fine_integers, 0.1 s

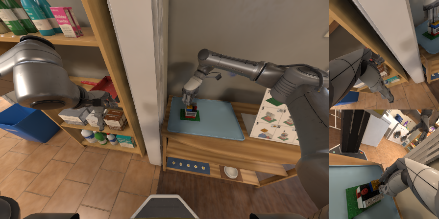R 631 -146 126, 0 1 -100, -61 79 1, 7, tips 16 38 134, 26 62 135, 7 60 135, -11 46 60. L 432 225 230, 0 0 -100, -100 0 0, 104, tips 9 10 133, 25 -112 135, 6 -113 135, -11 -113 131. Base. Camera 136 1 564, 70 0 -71, 0 -100 0
63104,-14561,12604,-10090,29751,187,653,1649,3804,13407,2595,6175,13540,685,5980,13543,-1100,4643,6008,43213,22501,22990,22202,-22201,-13,10370,876,996,13308,2491,-11244,13485,648,-11260,13531,-1139,-11325,13129,0,0,0

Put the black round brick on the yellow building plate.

63295,-14551,12578,-10093,29754,178,0,1449,4901,13009,2390,5366,13238,671,5555,13349,-1096,4589,6016,43237,22499,22982,22210,-22208,-10,10370,876,996,13308,2492,-11244,13485,648,-11260,13531,-1140,-11325,13129,3,1,3
